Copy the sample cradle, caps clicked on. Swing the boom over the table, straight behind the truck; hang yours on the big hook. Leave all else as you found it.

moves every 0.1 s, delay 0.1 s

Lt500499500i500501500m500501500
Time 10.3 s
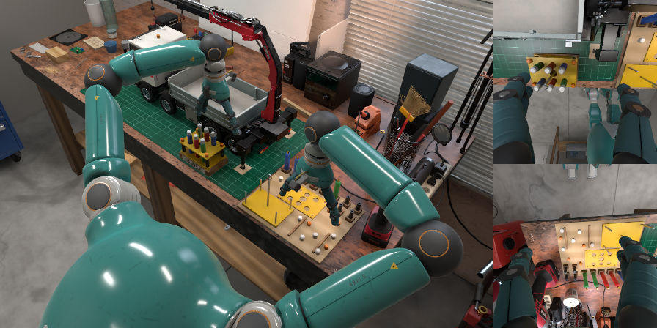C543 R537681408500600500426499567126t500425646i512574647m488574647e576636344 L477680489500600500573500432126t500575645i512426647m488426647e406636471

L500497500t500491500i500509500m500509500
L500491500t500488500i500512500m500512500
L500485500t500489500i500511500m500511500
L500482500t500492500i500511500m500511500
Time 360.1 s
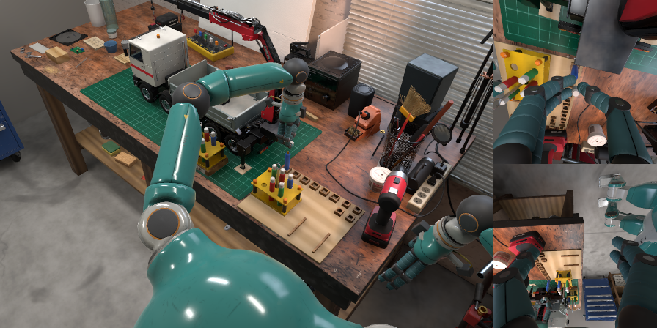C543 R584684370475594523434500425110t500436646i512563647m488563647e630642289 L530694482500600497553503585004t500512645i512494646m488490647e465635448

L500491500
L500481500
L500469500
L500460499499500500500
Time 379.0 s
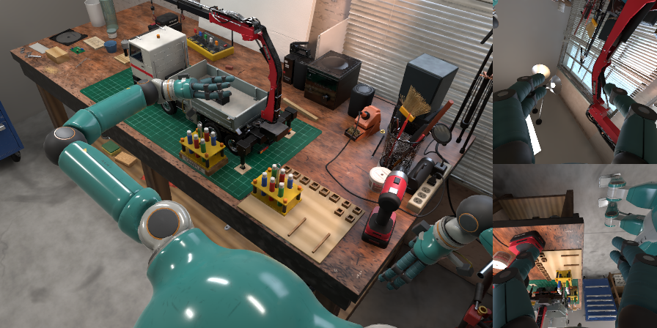C543 R584684370475594523434500425110t500436646i512563647m488563647e630642289 L483646489598480506501533595090t500554646i512447647m488448647e393649419

L491487520483485480500
L492488521484485480500
L492488522485485480500
L493488523485485479500
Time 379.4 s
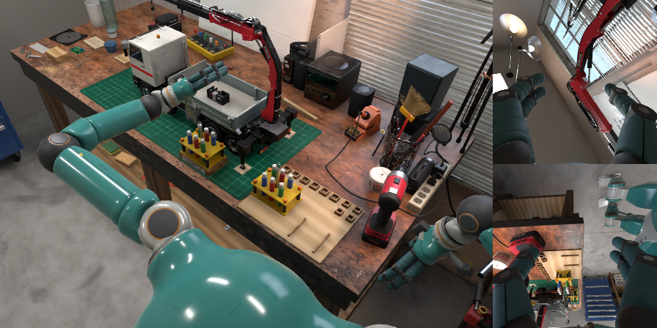C543 R584684370475594523434500425110t500436646i512563647m488563647e630642289 L479640499584458534494555583090t500554646i512447647m488447647e392651417

L493488524486485478500
L493488525487485478500
L493488526488485478500
L494489524489486479500
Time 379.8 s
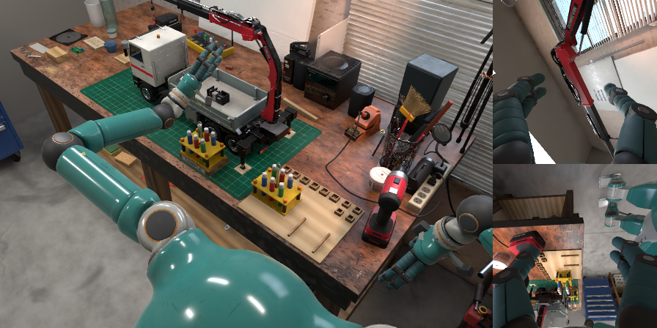C543 R584684370475594523434500425110t500436646i512563647m488563647e630642289 L476634509558444558499571570090t500554646i512447647m488447647e395650421

L495491520491488483500
L496494515494491487500
L498496508497494493500
hold
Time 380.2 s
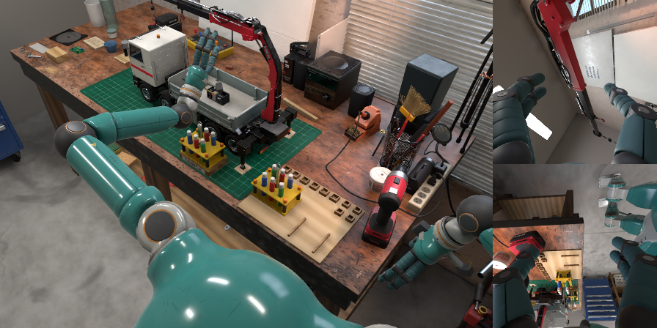C543 R584684370475594523434500425110t500436646i512563647m488563647e630642289 L473631517535440572506578562090t500554646i512447647m488447647e400647427

hold
hold
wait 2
R500499500 L499499500
Re500504501 Le499506499
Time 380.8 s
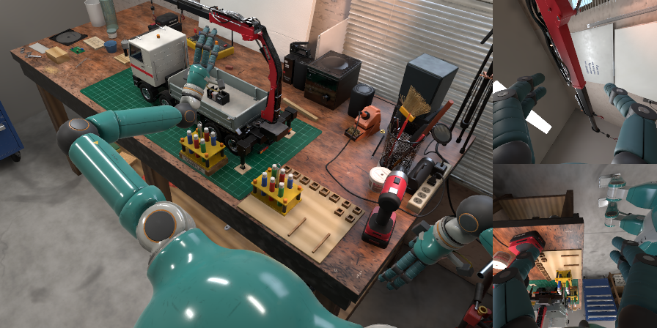C543 R584684370475594523434500425110t500436646i512563647m488563647e630642289 L473631517534440573505578562090t500554646i512447647m488447647e400647427

Re501509502 L500499500e498512499
Re501513503 L500500500500500500500e497517498
Re502514504 Le497519498
Re502516505 Le497521498
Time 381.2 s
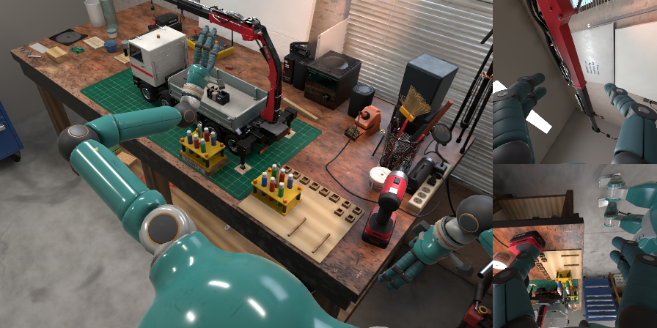C543 R584684370475594523434500425110t500436646i512563647m488563647e630647290 L473631518533440573505578562090t500554646i512447647m488447647e399653426

Re502517507 Le498522499
Re502518507 Le498523499
Re502517508 L500499500e499523499
R500500500e502516508 Le499521500
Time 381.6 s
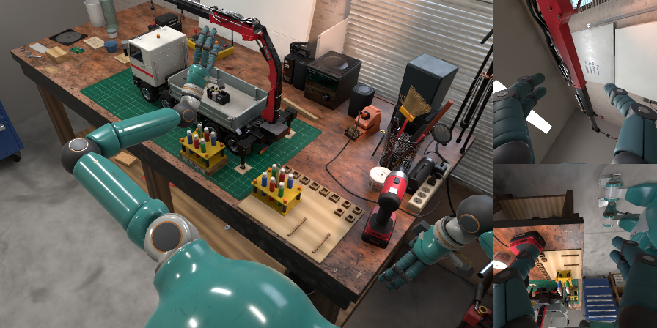C543 R584684370474594523434500425110t500436646i512563647m488563647e631654293 L473631518533440573505578562090t500554646i512447647m488447647e398663425

R501501501e502514508 Le500518500
Re502512507 L500500499e500515500
Re501509505 L500502500e500512500
Le501506501
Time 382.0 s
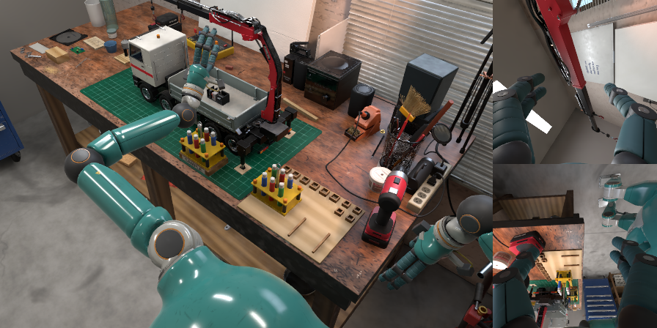C543 R584684370474594523434500425110t500436646i512563647m488563647e632659296 L473631517533440573505578562090t500554646i512447647m488447647e398670425

R500501500
L501500500500501500500
hold
hold
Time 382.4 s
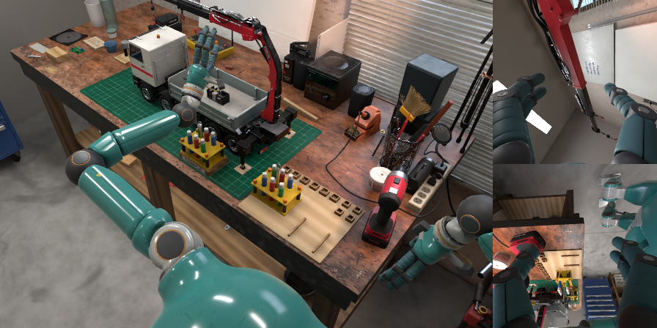C543 R584684370474594523434500425110t500436646i512563647m488563647e632660296 L473631518534440572506578562090t500554646i512447647m488447647e398670425

L500501500
L500500500
L502496505
R500500500 L506490513
L510483521
